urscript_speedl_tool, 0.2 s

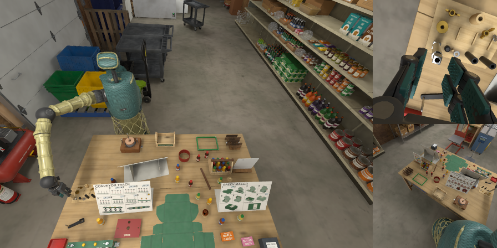R -858 1343 420, 0 100 0, 99 0 12, 36. Base. Camera 1518, 4 75 66, 100 -6 0

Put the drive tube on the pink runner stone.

speedl(in_tool([0.025, 0.013, 0.068, 0.00, 0.00, 0.09]), a=5)
rq_move(174)
set_base([0.000, 0.000, 0.00])
